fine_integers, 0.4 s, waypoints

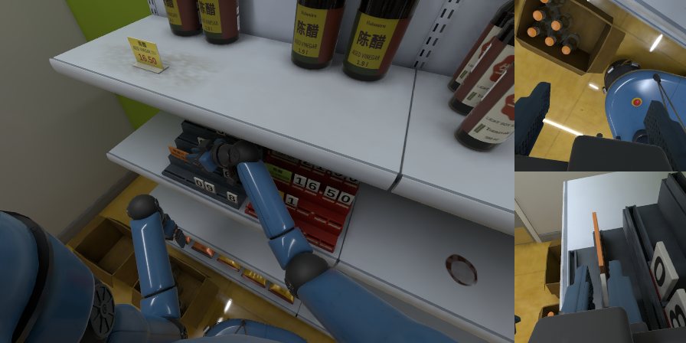R 554 327 1017, 25 85 -47, 96 -27 3, 19. L 349 386 786, 0 0 -100, 7 -100 0, 94. Base. Head 13 51. Camera 105 17 1556, 62 14 -78, 22 -98 0
55426,32685,101722,-17995,-13955,-11121,1861,34937,38583,78567,31354,1071,20,9400,0,0,0,2208,8864

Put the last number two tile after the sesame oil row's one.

55445,32660,101696,-18015,-13954,-11121,0,34932,38567,78582,31354,1070,24,9400,-9,3,5,2214,8859
